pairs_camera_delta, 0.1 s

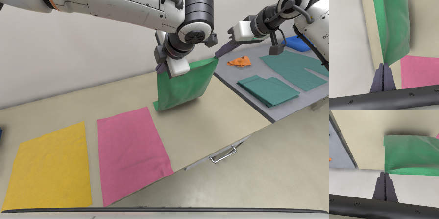R 236 -241 522, -27 3 96, -94 20 -27, 1. L -18 -150 458, -27 3 96, 31 95 6, 2. Base. Head 0 50. Camera 1367, 0 -64 -77

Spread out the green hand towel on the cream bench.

R: position x=+11 y=+37 z=+6 rotation rx=-3.5 ry=+1.3 rz=-2.4 grip=-1 | L: position x=+11 y=+35 z=+6 rotation rx=-4.0 ry=+1.6 rz=-1.2 grip=-2 | base forward=+0 left=+0 turn_left=+0.0
